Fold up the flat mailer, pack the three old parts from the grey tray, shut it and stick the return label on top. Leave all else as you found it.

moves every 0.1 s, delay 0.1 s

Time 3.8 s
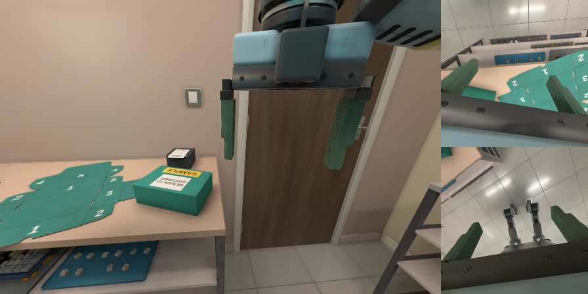C519 R520517296500600500598500479110e580498263 L409525300500600499402500522110e379490231 E513519

hold
R500498500 L500498500
R500493499e499495500 L500493499e494500503
R500487499e499488499 L500487499e491496505
R499481499e498482497 L499482499e492489505
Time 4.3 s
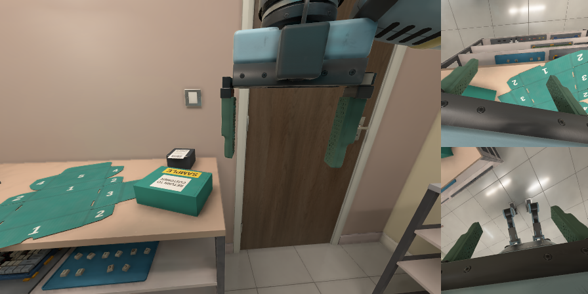C519 R520517297500600500598500478110e580498263 L409524300500600500402500522110e378492233 E513519

R500477499e497478496 L500477500501500500500e495485504
R500472499501500500500e495475494 L500472500e498482504
R500475500e496477494 L500475500e499482503
R500479500e497479496 L500479500e499483502
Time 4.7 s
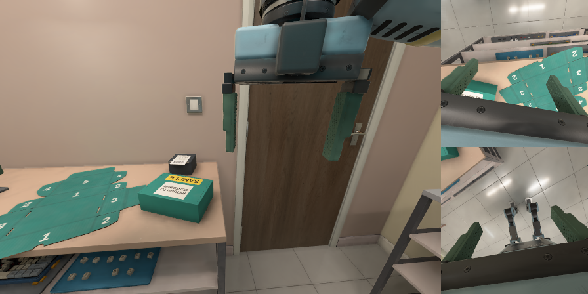C519 R520515299500600501598500479110e579497264 L409523302500600501402500522110e377494237 E513519

R500481501e497480496 L500480500e499483502
R500481500e498480496 L500481500e499483501
R500482499e498481497 L500482500e499483501
R500481500e498481497 L500481500e499483501
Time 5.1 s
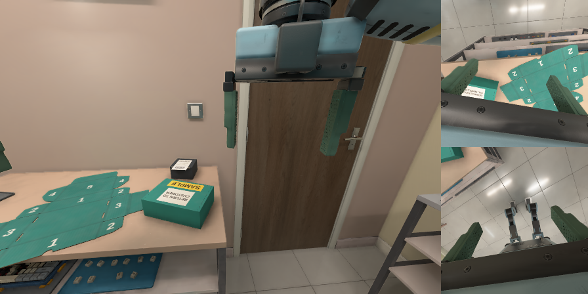C519 R521515301500600501598500479110e578497264 L410523304500600500402500522110e377495239 E513519

R500481500e498481498 L500481500e499482501
R500479500e498479497 L500480500e499481501
R500479500e498479497 L500480500e499480501
R500479500e498478496 L500479500e499480501
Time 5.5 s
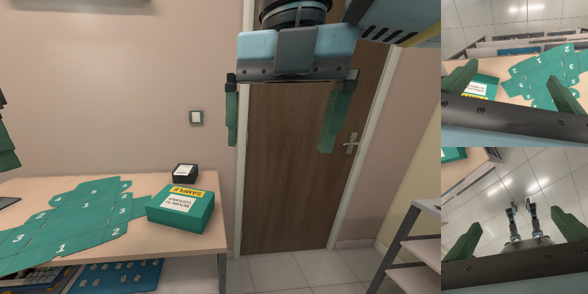C519 R521515304500600501598500479110e578498265 L410523307500600500402500522110e377496242 E513519

R500479500e498479496 L500478500e499480501
R500480500e498480497 L500480500e499480501
R500483501e499482499 L500483501e499480501
R501488502499500500500e501484499 L500487501e497481501
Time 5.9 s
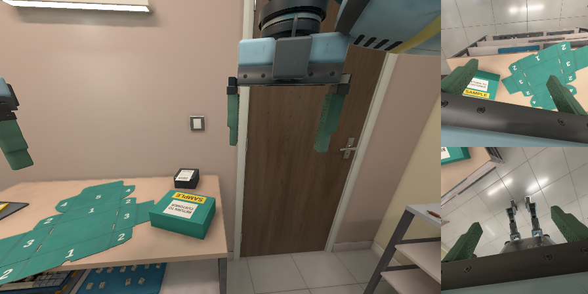C519 R522517307500600501598500478110e578499267 L411524310500600500402500522110e378497246 E513519

R501494502e501490500 L501493502499500500500e497489503
R500500502 L501499502
R500502501 L500502501
hold
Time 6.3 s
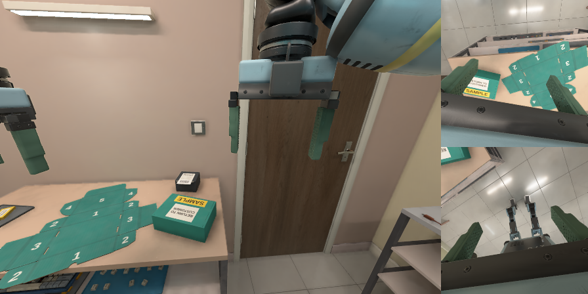C519 R523520309500600500598500478110e578501269 L412527313500600499402500522110e377498248 E513519

hold
hold
E507505
E529521
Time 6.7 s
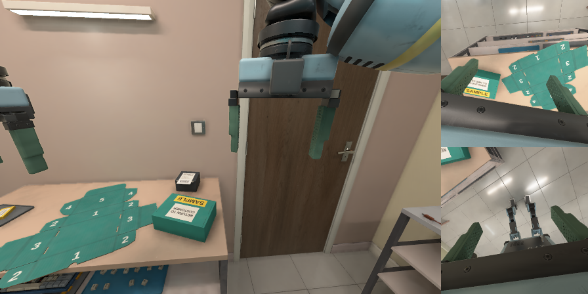C519 R523520309500600500598500478110e579501269 L412527313500600499403500522110e377498249 E514519

E562545
E593567
E609578
E605575
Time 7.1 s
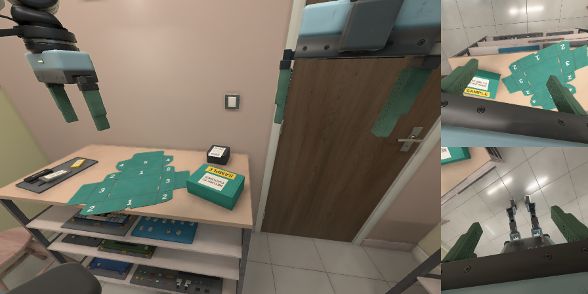C533 R547515300500600500585500448110e587496244 L443523339500600499415500552110e390494290 E532533

E582559
hold
hold
hold
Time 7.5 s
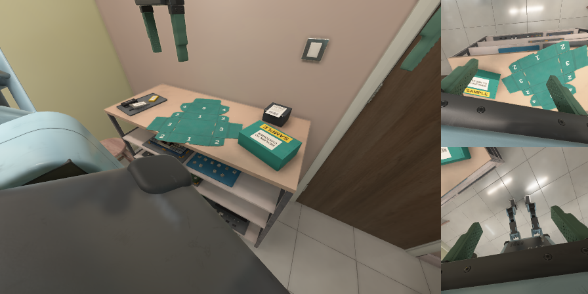C544 R564512288500600500568500426110e587493223 L475519354500600500432500574110e410490321 E548544

hold
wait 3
E500496
E500480
E500453
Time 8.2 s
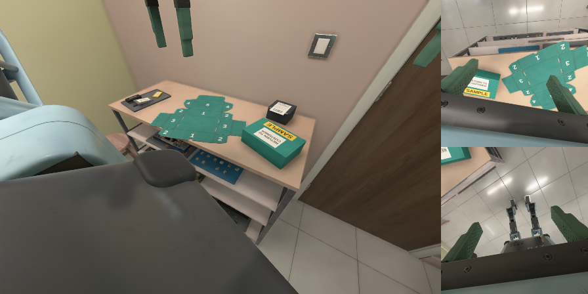C544 R565512287500600500567500426110e587493222 L476519354500600500433500574110e411490322 E549544

E500422
E478414
E429439
E382468
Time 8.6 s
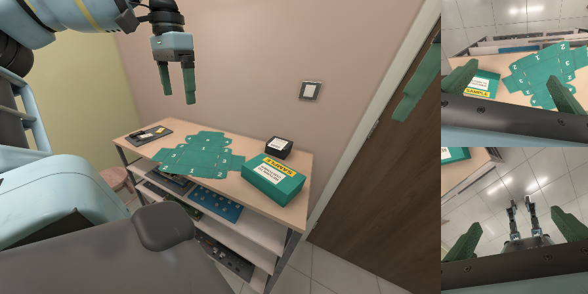C527 R562517287500600500570500429110e587498223 L471524350500600500430500571110e407496315 E546527

E352489
E351502
E398545
E447576
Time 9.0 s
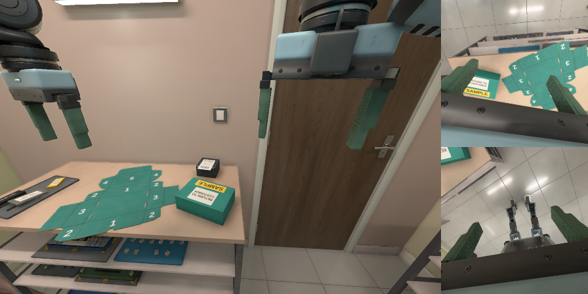C524 R521518310500600500598500480110e578499271 L410525311500600499402500520110e377497246 E512524

E482586
E495567
hold
hold
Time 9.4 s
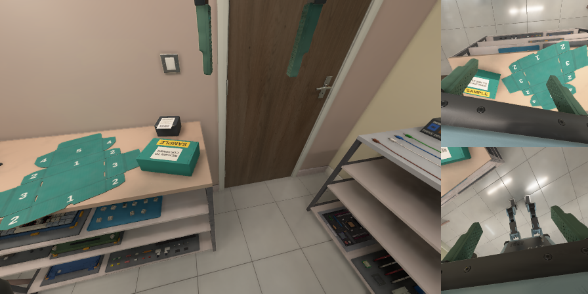C542 R512512314500600500600500491110e573493282 L402520303500600499400500509110e376491235 E506542

hold
hold
hold
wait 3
B501502501
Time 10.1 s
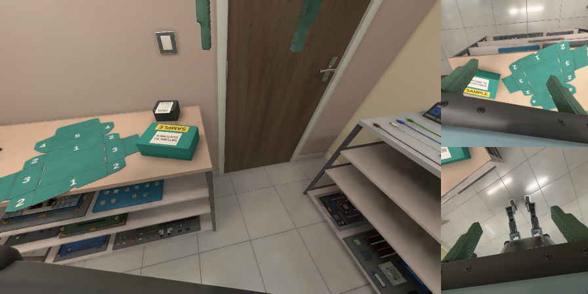C544 R512511315500600500600500491110e573493282 L402519303500600499400500509110e376490235 E506544

B501505502
B502508504
B503510505
B504513506
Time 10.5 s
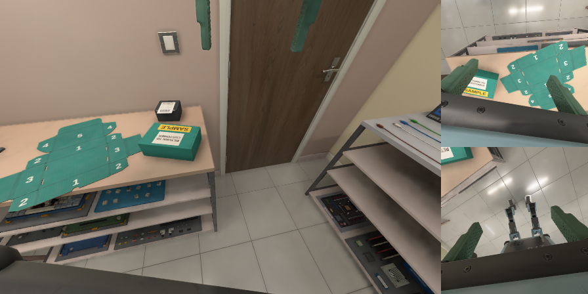C544 R512511315500600500600500491110e573493282 L402519303500600499400500509110e376490235 E506544

B504516508
B505519509
B506521510
B506523511
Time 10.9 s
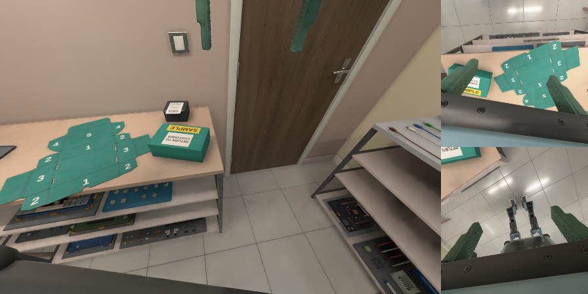C544 R512511315500600500600500491110e573493282 L402519303500600500400500509110e376490235 E506544

B506525512
B507527513
B508529515
B509532516
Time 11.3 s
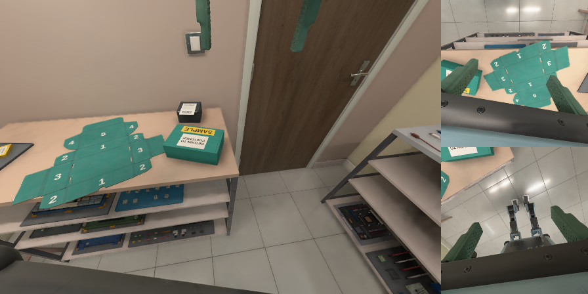C544 R512511315500600500600500491110e573493282 L402519303500600500400500509110e376490235 E506544

B509534516
B509535516
B509535517
B510537518
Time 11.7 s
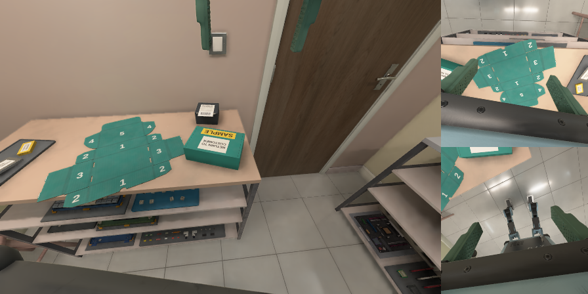C544 R512511315500600500600500491110e573493282 L402519303500600499400500509110e376490235 E506544

B510538519
B510539519
B510540519
B510540519
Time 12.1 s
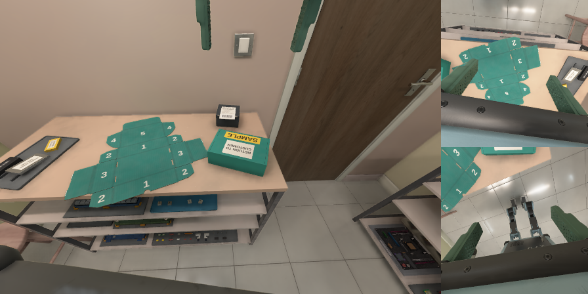C544 R512511315500600500600500491110e573493282 L402519303500600499400500509110e376490235 E506544

B510540519
B511540520
B511540520
B510540519
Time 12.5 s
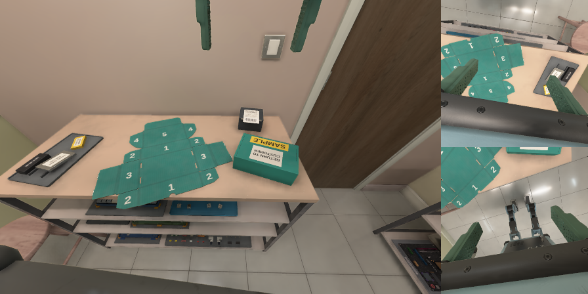C544 R512511315500600500600500491110e573493282 L402519303500600499400500509110e376490235 E506544

B510539518
B510538518
B510537518
B510536518
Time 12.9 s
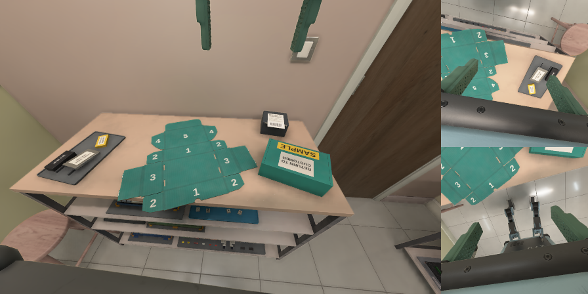C544 R512511315500600500600500491110e573493282 L402519303500600499400500509110e376490235 E506544

B509535517
B508534516
B508532515
B508530515
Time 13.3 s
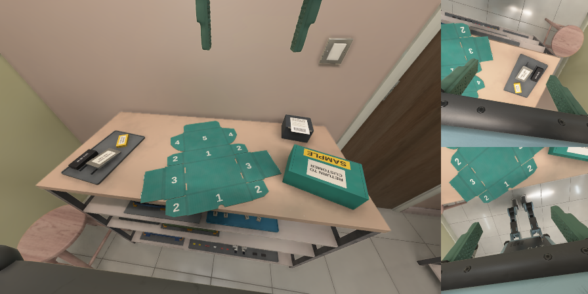C544 R512511315500600500600500491110e573493282 L402519303500600499400500509110e376490235 E506544

B508527514
B507525513
B506524511
B506522510
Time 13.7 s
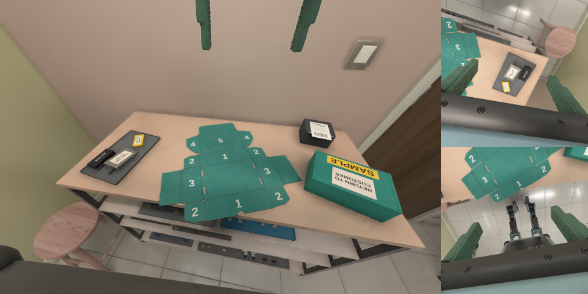C544 R512512315500600500600500491110e573493282 L402519303500600499400500509110e376490235 E506544

B505519509
B504516508
B504513507
B503511505
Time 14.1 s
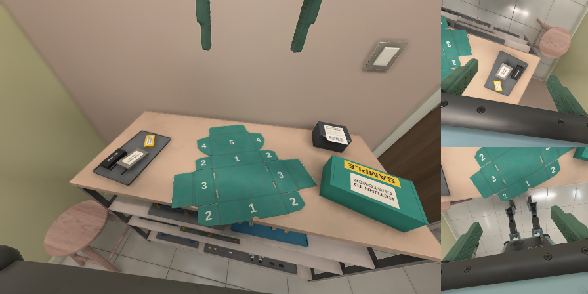C544 R512511315500600500600500491110e573493282 L402519303500600499400500509110e376490235 E506544

B502508504
B501505503
hold
hold
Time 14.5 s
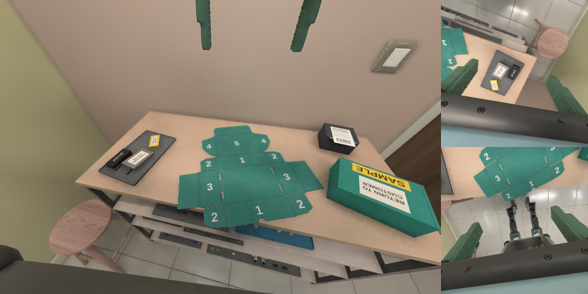C544 R512511315500600500600500491110e573493282 L402519303500600499400500509110e376490235 E506544

hold
hold
hold
hold
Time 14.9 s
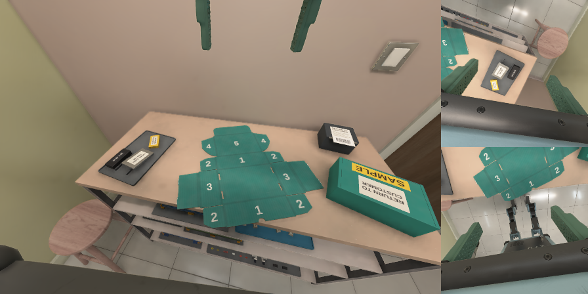C544 R512511315500600500600500491110e573493282 L402519303500600499400500509110e376490235 E506544

hold
R509510500500499500500e513502500
R518521500500498500489e527503498
R528530500500497500500e537509498
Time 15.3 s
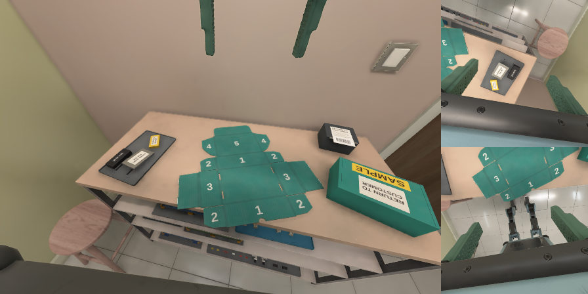C544 R516516315500600500600500493105e579493282 L402519303500600499400500509110e376490235 E506544

R533535500500497500483e541516500
R536539501500497500500e543522500
R535538500500496500489e541523498
R535539500499496500500e539524496
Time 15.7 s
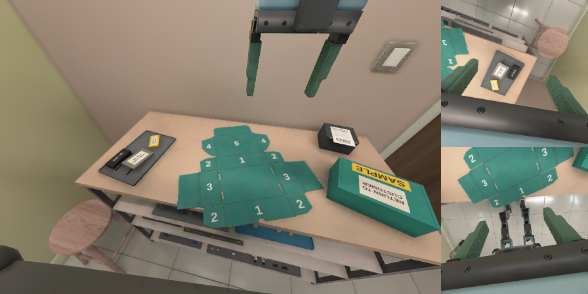C544 R531532315500600501600500498076e596502281 L402519303500600499400500509110e376490235 E506544

R535538500500497500489
R535539500500497500500
R535539500500496500490
R535539500500496500500
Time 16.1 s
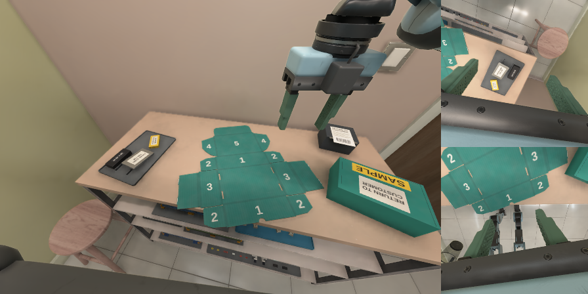C544 R546549315499600500600500504055e612513278 L402519303500600499400500509110e376490235 E506544

R536539500500497499489
R535538500500497499500e527521484
R535538500499496500489
R535538500500496500500
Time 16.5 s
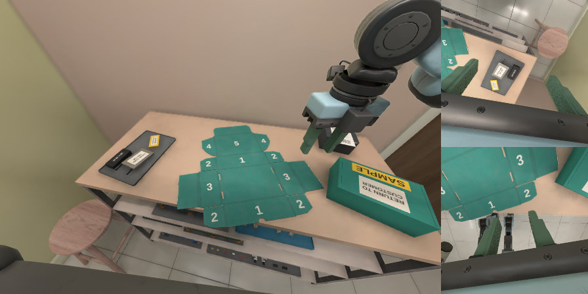C544 R561566315500600500600500509033e625523272 L402519303500600500400500509110e376490235 E506544

R536539500500497500489
R535538500500497500500
R533537500500496499490
R527530500500497499500
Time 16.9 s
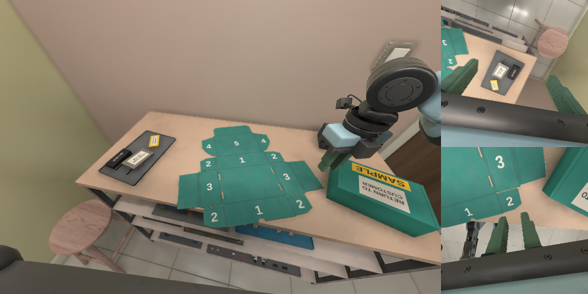C544 R576582315500600500599500515011e634533263 L402519303500600499400500509110e376490235 E506544

R520522500500498500500e509506487
R511511500e505501492
hold
R500501500
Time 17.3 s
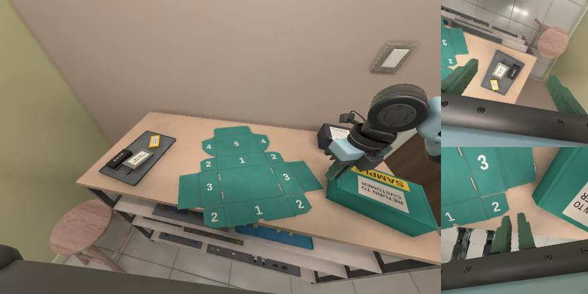C544 R582589315500600500599500517011e636536260 L402520304500600499400500509110e376490235 E506544

R500499500500500500489
R500500500
hold
hold
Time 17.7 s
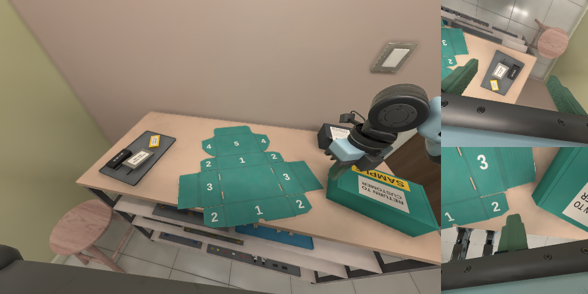C544 R582589315500600500599500517000e636536260 L402519303500600499400500509110e376490235 E506544

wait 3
L499501499
L496503497499498499500
L494506495499497498500
L492509494499496497500
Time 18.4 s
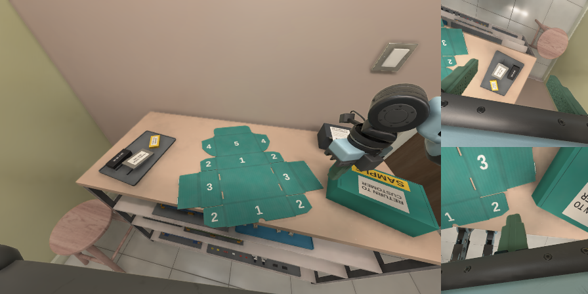C544 R582589315500600500599500517000e636536260 L401520303501600499400501507110e374492234 E506544

L491511492498495496500
L490514490498495495500
L490517489497494495500e488518491
L491520489496494494500e488520491
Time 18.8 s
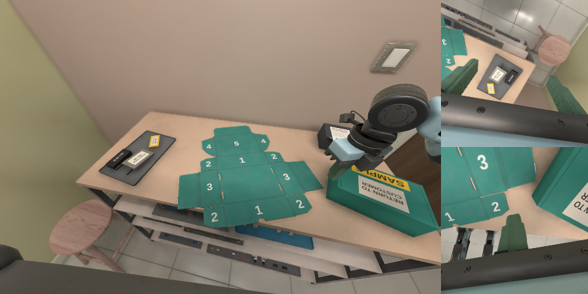C544 R582589315500600500599500517000e636536260 L397526299508600497400508500110e369499231 E506544

L493523489496494493500
L496526488495495493500
L499528489494496493500
L503529490494496492500e486533500
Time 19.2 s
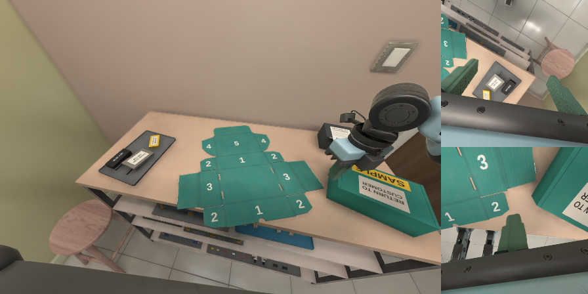C544 R582588315500600500599500517000e636536260 L394536293518598491402517490110e363511229 E506544

L508530491494498492500e487537504
L513531492493500492500e489538509
L518532496492500493500e491539515
L522534503493498495500e494539523
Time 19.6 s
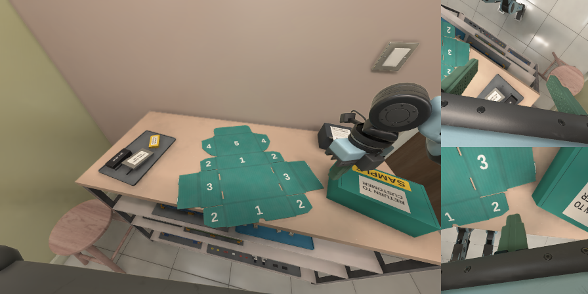C544 R582588315500600500599500517000e636535260 L398549290530594482405528485110e358527232 E506544

L526536512494496497500e497540530
L531536518495496498500e501540535
L536534520495496499500e505538540
L541530519496496501500e510532541
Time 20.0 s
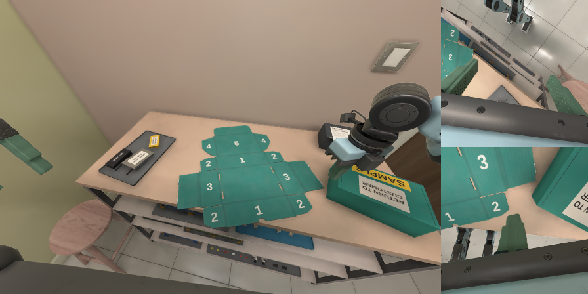C544 R582588315500600500599500517000e636536260 L410565295536590475407531478110e358545247 E506544

L546526517498498502500e514526542
L549523514499499503500e518522543
L551519512500500504500e522517544
L551516509501500505500e526512545
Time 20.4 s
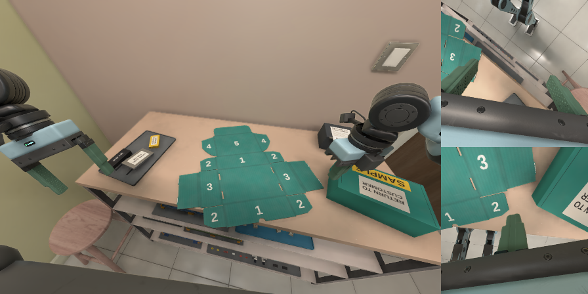C544 R582588315500600500599500517000e636535260 L431576302533591473407526474110e366554266 E506544

L551514506502501506500e528507543
L550511503503501507500e530502541
L548508501505501507500e531497538
L544508498505502506500e531495534
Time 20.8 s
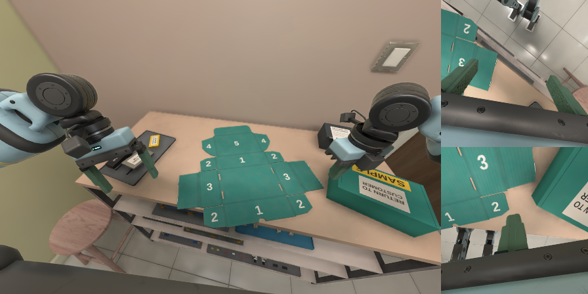C544 R582588315500600500599500517000e636536260 L453582305523594476404517476110e379556285 E506544

L540507496506502506500e532492531
L536506495507502506500e531489527
L533506494507501506500e530488524
L529505493507501506500e529487521
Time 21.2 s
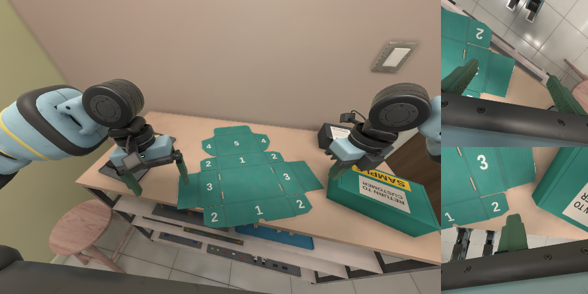C544 R582588315500600500599500517000e636536260 L470585303512598484402509480110e393551297 E506544

L524505493507501505500e527488517
L520504494506501504500e522488513
L517504494505501504500e520488511
L514503495505501503500e519490509
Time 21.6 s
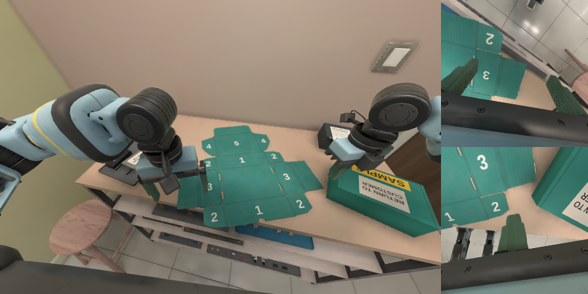C544 R582588315500600500599500517000e636536260 L480587301504600493402503482110e403546304 E506544

L511503496505501502500e515493507
L507502498504501502500e511494505
L505501498e507495503
hold
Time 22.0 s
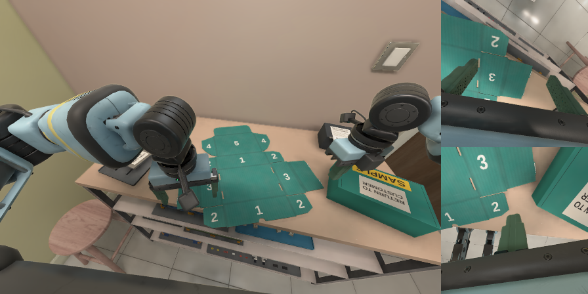C544 R582588315500600500599500517000e636535260 L484588299500600500401500484110e409543306 E506544

L501501500500500500500
L500500500
hold
hold
R500510500 L499510500500500500460
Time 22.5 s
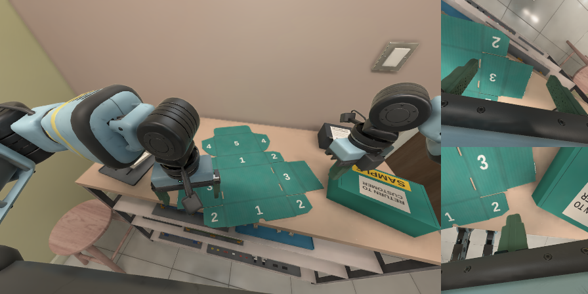C544 R582588315500600500599500517000e636536260 L485588299500600500401500484110e409543306 E506544

R500520500 L498521501500500500460
R500526499 L498526501500500500460
R500527499 L498527501501500500460
R500528499 L499527501501500500460
